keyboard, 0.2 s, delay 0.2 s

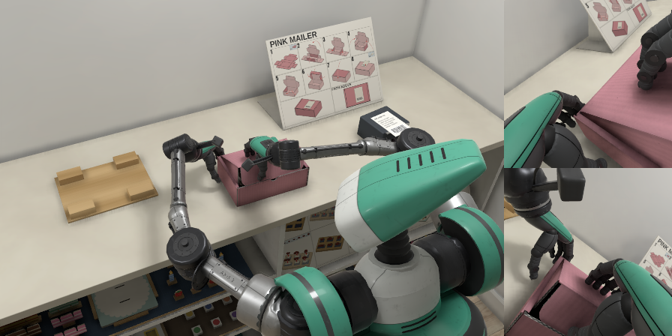R 28 982 1124, -13 95 27, -39 -30 87, 67, tips 17 7 125, 21 88 125, 4 90 125, -13 86 122, -28 86 109. L -75 1049 1178, 38 92 0, -13 5 -99, 63, tips 15 -8 124, 21 -85 125, 4 -85 125, -13 -85 121, -27 -85 110. Base. Camera 1890, 1 66 75, 100 -2 0

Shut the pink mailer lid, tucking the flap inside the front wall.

R> d3 f8 s6 k3 l2 x23 thumb 1 1 0 middle 0 -1 -1 ring 0 -2 0 L> x1 index 0 -2 0
